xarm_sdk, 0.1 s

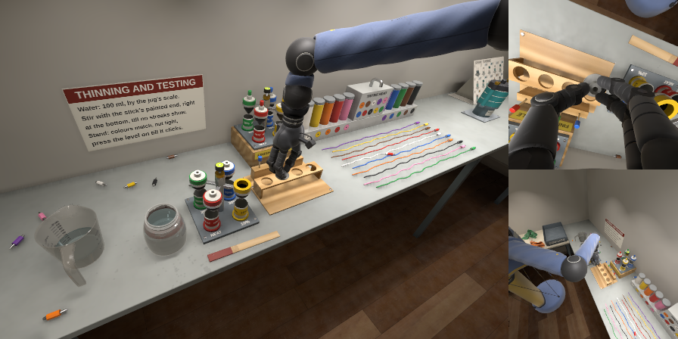R 661 -507 163, 1 -1 -100, 1 100 -1, 10, tips 0 -17 177, 15 15 178, -15 15 178. Base. Camera 280 45 695, 53 -57 -63, -69 -72 7
arm.set_servo_cartesian([660.6, -506.5, 163.3, -179.2, 0.5, 179.2])
arm.set_gripper_position(55)
arm.move_thumb(0.0, -17.2, 176.7)
arm.move_index(15.2, 15.4, 177.7)
arm.move_middle(-15.2, 15.0, 177.8)
base.move(0.0, 0.0, 0.0)

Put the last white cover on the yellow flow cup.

arm.set_servo_cartesian([677.7, -450.7, 189.6, -179.5, 0.3, 179.3])
arm.set_gripper_position(0)
arm.move_thumb(0.0, -9.9, 173.7)
arm.move_index(15.2, 10.6, 176.2)
arm.move_middle(-15.2, 10.8, 176.4)
